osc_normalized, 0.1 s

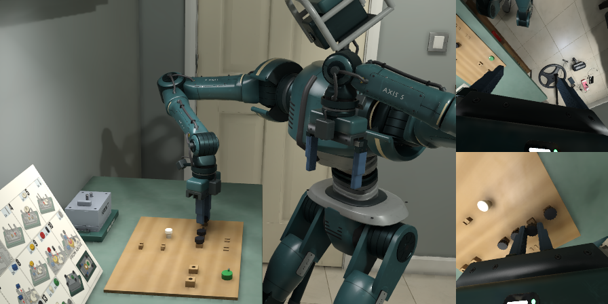R 312 -196 52, 0 0 -100, -90 -44 0, 22. L 308 249 314, 0 0 -100, 0 100 0, 110. Base. Camera 1094 943 671, -58 -76 -30, -80 59 3

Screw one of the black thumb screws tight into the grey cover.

[0.016, -0.008, 0.129, 0.000, 0.000, 0.000, 1.00, 0.000, 0.000, 0.000, 0.000, 0.000, 0.000, -1.00, 0.000, 0.000, 0.000]
